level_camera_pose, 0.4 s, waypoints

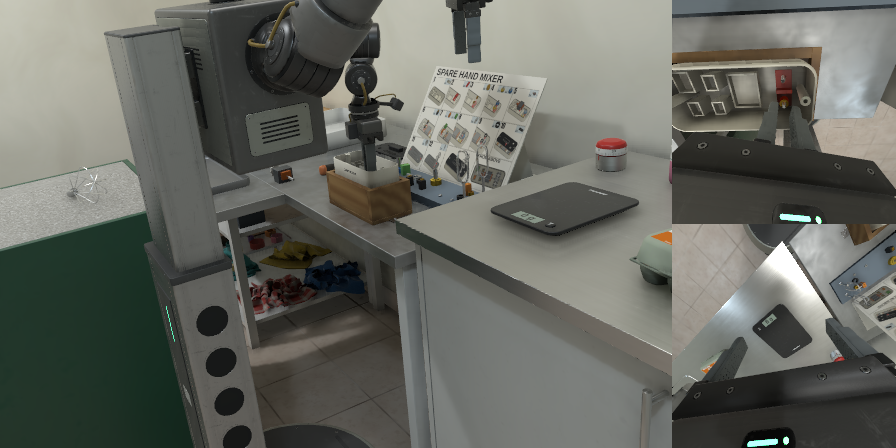R 210 169 1193, 0 100 0, -2 0 100, 110. L 27 447 1486, 0 100 0, 22 0 -97, 18. Base. Camera 568, -4 36 93, 99 12 0
R552542548500600500498500600110 L507612621500600500522500403018 B500500500

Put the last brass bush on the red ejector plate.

L517602621500600500501500400025
